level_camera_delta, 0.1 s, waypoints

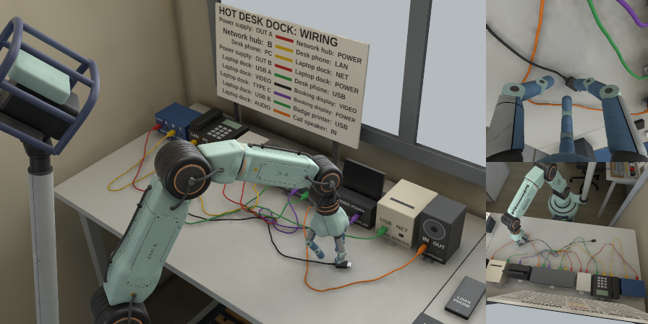R 156 1134 1168, 12 99 -2, 98 -12 -14, 33, tips 0 -32 147, 18 11 147, -18 10 147. Base. Camera 1179, -4 58 81, 100 7 0

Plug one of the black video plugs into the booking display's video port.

R501504499501507499499t500500500i500500500m500500500 B500499500
